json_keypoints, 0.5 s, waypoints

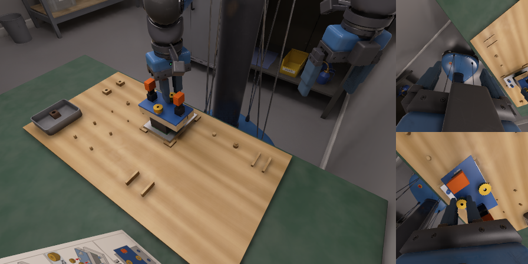R 352 -298 109, 0 0 -100, 42 -91 0, 23. L 468 41 202, 0 0 -100, 0 -100 0, 94. Base. Camera 823 -280 481, -66 8 -74, 10 100 2
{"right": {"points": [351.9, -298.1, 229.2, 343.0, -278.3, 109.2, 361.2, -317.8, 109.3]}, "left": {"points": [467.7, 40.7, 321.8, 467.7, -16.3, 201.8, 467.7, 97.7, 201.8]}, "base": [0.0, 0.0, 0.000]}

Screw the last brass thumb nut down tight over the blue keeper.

{"right": {"points": [352.0, -298.1, 228.9, 341.2, -273.8, 108.9, 363.2, -322.5, 109.0]}, "left": {"points": [468.0, 40.4, 321.7, 468.0, -16.6, 201.7, 468.0, 97.4, 201.7]}, "base": [0.1, 0.0, 0.000]}
